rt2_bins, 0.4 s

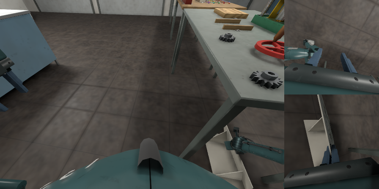R 394 -577 252, 28 -49 -83, -9 -87 48, 3. L 299 381 763, -1 1 -100, 100 2 0, 60. Base. Head 3 46. Camera 110 4 988, 70 4 -72, 5 -100 0

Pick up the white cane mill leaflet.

0 128 128 150 128 128 128 247 128 128 128 128 128 128 115 128 128 128 128 128
